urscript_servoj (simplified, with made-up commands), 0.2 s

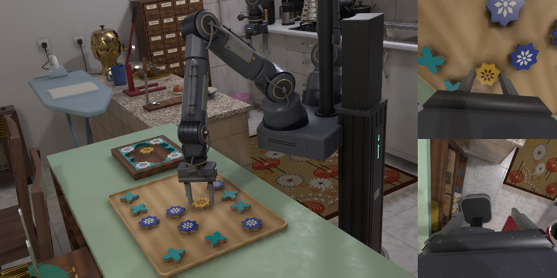R joints -4 9 11 102 -22 76 21, 397 -202 317, 0 0 -100, 0 -100 0, 110. L joints 57 31 -35 107 32 30 10, 104 584 28, 0 0 -100, 86 51 0, 56. Torso joints 532. Base. Camera -731 1443 694, 62 -69 -36, -77 -63 -11
right: servoj([-0.0701, 0.1599, 0.1855, 1.7739, -0.3796, 1.3216, 0.3708])
right: rq_move(0)
left: servoj([0.9935, 0.5475, -0.6038, 1.8639, 0.5638, 0.5195, 0.1795])
left: rq_move(125)
set_torso([0.532])
set_base([0.000, 0.000, 0.0000])

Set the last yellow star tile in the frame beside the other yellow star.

left: servoj([0.9285, 0.4943, -0.6609, 1.8761, 0.5142, 0.5610, 0.2358])
left: rq_move(134)
set_base([0.000, 0.000, -0.0002])
